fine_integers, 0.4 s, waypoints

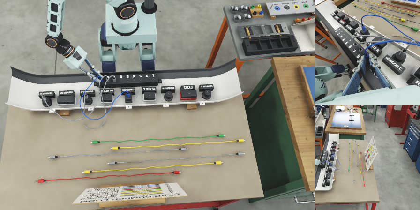R 313 -152 80, 37 62 -69, 86 -51 0, 14. Base. Camera 1073 32 1397, -41 8 -91, 8 100 5
31309,-15222,8001,-22390,-12825,-9561,1354,0,0,0

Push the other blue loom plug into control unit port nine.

31344,-15127,8017,-22548,-12914,-9329,2377,-15,16,1
